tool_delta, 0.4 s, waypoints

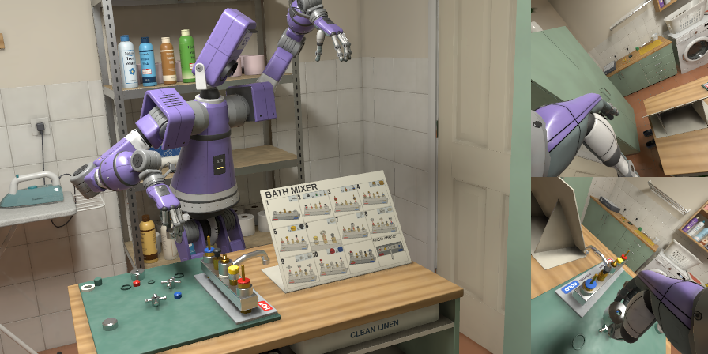R -306 534 1578, 0 100 0, 58 0 -82, 35, tips 15 22 124, 24 73 125, 6 72 125, -10 42 56. L 214 88 1971, 0 100 0, -64 0 77, 96, tips 15 12 123, 21 -106 124, 4 -106 125, -13 -107 122. Base. Camera 704, -2 24 97, 100 7 0

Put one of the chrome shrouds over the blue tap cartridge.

R502508487500500507485t501511498i499494499m500494498r500500500 L500500500 B500500500
